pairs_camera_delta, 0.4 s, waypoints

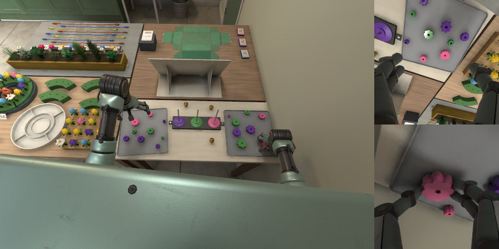R 449 111 887, 24 24 94, -63 -70 34, 49, tips 0 -33 145, 12 34 147, -12 31 147. L -247 -47 737, -4 34 94, -94 30 -15, 112, tips 0 65 145, 12 -64 147, -12 -64 147. Base. Camera 873, 0 -44 -90

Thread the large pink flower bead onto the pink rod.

R: position x=-1 y=-6 z=-12 grip=-15 thumb thumb_x=+0 thumb_y=+12 thumb_z=-3 index index_x=+0 index_y=-10 index_z=-2 middle middle_x=+0 middle_y=-8 middle_z=-2 | L: position x=+0 y=+0 z=+0 grip=+1 thumb thumb_x=+0 thumb_y=+0 thumb_z=+0 index index_x=+0 index_y=-1 index_z=+0 middle middle_x=+0 middle_y=-1 middle_z=+0
